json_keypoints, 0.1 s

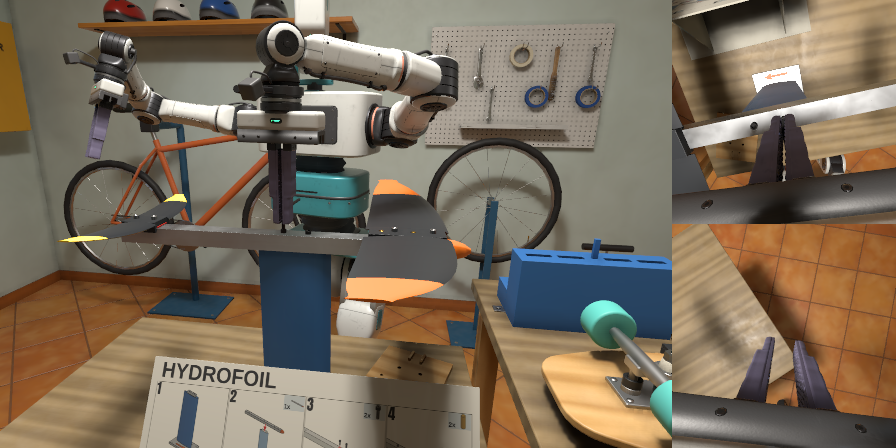R 457 -392 480, 33 -7 -94, -44 -90 -9, 24. L 555 190 417, 1 0 -100, 20 -98 1, 4. Base. Camera 1113 538 588, -88 -40 -27, -41 91 1
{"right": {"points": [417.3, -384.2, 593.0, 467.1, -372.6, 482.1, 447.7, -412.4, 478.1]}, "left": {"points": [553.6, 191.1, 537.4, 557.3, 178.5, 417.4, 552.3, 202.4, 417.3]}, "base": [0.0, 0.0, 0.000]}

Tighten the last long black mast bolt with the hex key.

{"right": {"points": [417.7, -383.7, 593.1, 467.4, -372.1, 482.2, 448.0, -412.0, 478.3]}, "left": {"points": [552.7, 190.3, 534.4, 555.5, 180.7, 414.4, 551.4, 200.4, 414.4]}, "base": [-0.1, 0.1, 0.000]}
